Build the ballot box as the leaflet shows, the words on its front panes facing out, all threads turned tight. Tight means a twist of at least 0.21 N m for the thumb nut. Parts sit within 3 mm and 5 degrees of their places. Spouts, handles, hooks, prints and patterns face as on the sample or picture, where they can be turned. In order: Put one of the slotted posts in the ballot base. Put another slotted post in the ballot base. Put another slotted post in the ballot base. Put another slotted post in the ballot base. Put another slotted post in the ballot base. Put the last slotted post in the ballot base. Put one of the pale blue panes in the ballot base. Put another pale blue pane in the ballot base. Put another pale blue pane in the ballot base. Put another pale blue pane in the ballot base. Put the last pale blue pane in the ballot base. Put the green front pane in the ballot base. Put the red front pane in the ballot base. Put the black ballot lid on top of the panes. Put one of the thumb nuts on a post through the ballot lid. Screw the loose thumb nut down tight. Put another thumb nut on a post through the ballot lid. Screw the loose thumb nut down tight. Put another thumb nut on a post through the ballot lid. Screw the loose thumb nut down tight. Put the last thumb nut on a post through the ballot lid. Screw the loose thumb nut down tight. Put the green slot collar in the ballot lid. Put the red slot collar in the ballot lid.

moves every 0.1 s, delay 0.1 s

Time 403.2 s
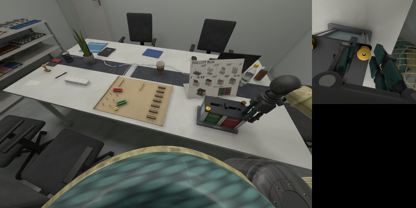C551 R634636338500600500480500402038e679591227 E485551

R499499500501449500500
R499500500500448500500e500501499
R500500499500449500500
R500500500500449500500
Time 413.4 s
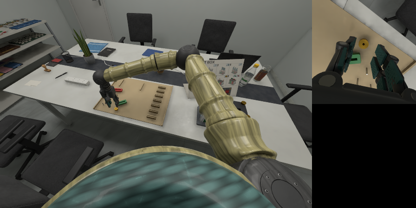C551 R423658381500600500400500499044e539572380 E485551

hold
hold
R500500499
R501500499
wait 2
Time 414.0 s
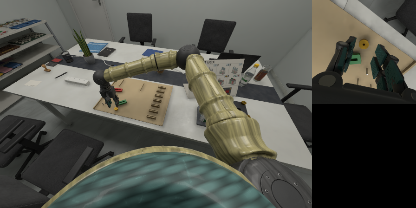C551 R423658381500600500400500499044e539571380 E485551

hold
R500506500
R500514500
R500524500500501500500e497514500
R500530501
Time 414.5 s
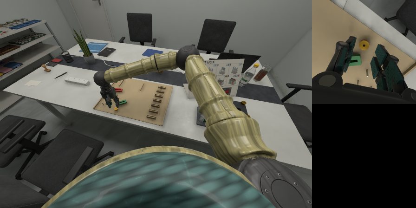C551 R423662381500600500400500500044e538574380 E485551

R500527500500501500500e498517499
R500516500
R501508499
R501504499
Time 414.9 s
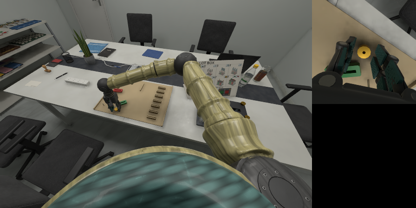C551 R423674382500600500400500501044e538581379 E485551

hold
R500499500500500500460
R499499500500500500460
R499500500500500500460
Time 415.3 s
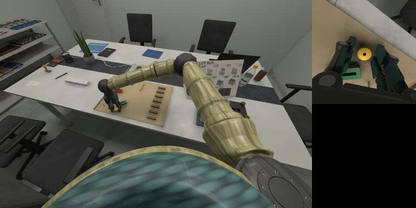C551 R423674381500600500400500501034e538581379 E485551

R500500500500500500475
hold
hold
R500494500
R500487500
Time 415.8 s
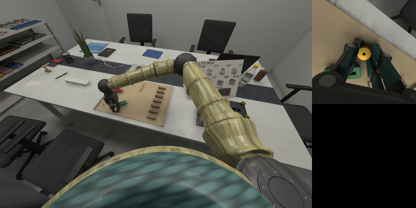C551 R423674381500600500400500501024e538580379 E485551

R500475500e504487501
R500465500500498500500e505484502
R500460500500492500500
R499460500500486500500e502477500
